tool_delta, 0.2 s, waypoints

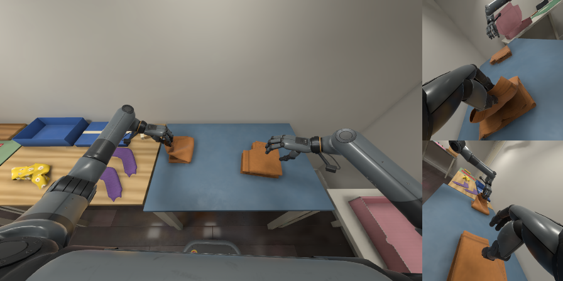R 279 507 347, -34 93 15, -84 -37 39, 54, tips 16 12 123, 27 82 125, 6 82 124, -16 83 121. L -228 583 472, 33 94 2, -94 33 -7, 0, tips 15 -38 123, 24 -51 124, 6 -53 125, -13 -48 121. Base. Head 2 50. Camera 1460, 0 77 64, 100 0 0

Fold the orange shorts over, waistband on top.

R500500500500500500501t500500500i500500500m500500500r500500500 L501504503500500500500t507467483i498520490m500511495r500500500 B500500500
